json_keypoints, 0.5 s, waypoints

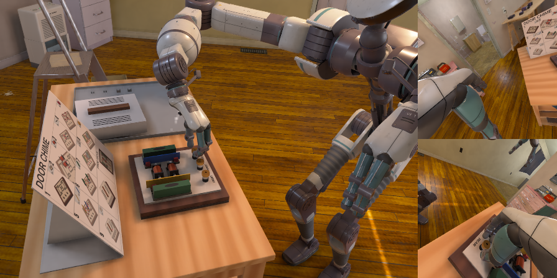R 625 -237 75, 1 -2 -100, 6 100 -1, 27, tips 21 34 154, 34 82 155, 9 81 154. L 617 291 295, 0 0 -100, -100 -9 0, 119, tips 22 14 152, 30 -130 154, 6 -130 154. Base. Camera 1180 470 732, -54 -62 -57, -78 63 5
{"right": {"points": [623.3, -235.5, 194.8, 623.1, -260.8, 75.2, 626.1, -214.0, 74.5], "thumb": [21.0, 34.1, 153.7], "index": [34.1, 81.8, 154.6], "middle": [8.6, 81.1, 154.5]}, "left": {"points": [616.4, 291.2, 414.6, 547.7, 284.8, 294.3, 686.1, 297.2, 294.9], "thumb": [21.5, 13.6, 151.9], "index": [29.9, -129.6, 153.6], "middle": [5.8, -130.2, 154.5]}, "base": [0.0, 0.0, 0.000]}

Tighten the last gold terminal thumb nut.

{"right": {"points": [626.1, -235.1, 187.5, 645.1, -250.0, 67.7, 607.5, -222.1, 67.4], "thumb": [21.0, 33.8, 153.8], "index": [34.1, 82.1, 154.6], "middle": [8.6, 81.0, 154.5]}, "left": {"points": [616.8, 291.4, 414.3, 548.0, 284.9, 294.1, 686.4, 297.3, 294.5]}, "base": [0.1, 0.1, 0.000]}
